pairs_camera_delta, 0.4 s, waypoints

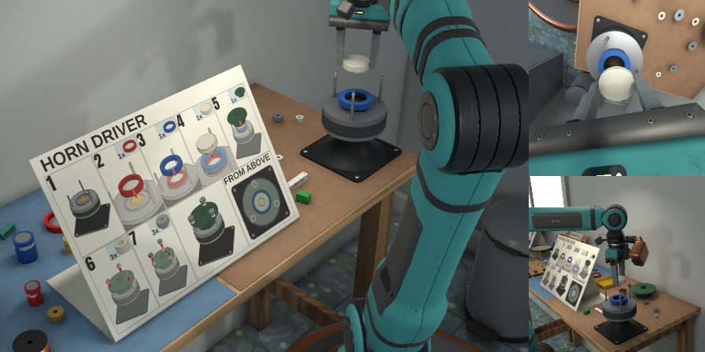R 179 -227 1363, 0 82 58, -97 -13 19, 52. Base. Camera 818, 0 -82 -58

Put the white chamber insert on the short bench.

position x=-88 y=-41 z=+85 rotation rx=-0.1 ry=+0.0 rz=+0.0 grip=-10 | base forward=+0 left=+0 turn_left=+0.0
